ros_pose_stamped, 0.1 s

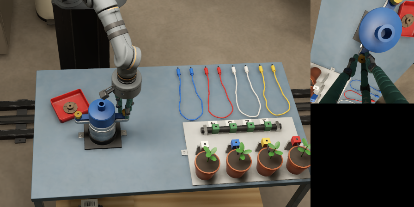R 625 173 149, 0 0 -100, -32 -95 0, 24. Camera 1650 99 1634, -58 10 -81, 7 99 7
pose: {position: {x: 0.6248, y: 0.1734, z: 0.1495}, orientation: {x: -0.987, y: 0.160, z: -0.002, w: 0.001}}
gripper: {position: 0.0244}

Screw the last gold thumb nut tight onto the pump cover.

pose: {position: {x: 0.6257, y: 0.1733, z: 0.1485}, orientation: {x: -0.932, y: 0.362, z: -0.002, w: 0.001}}
gripper: {position: 0.0169}
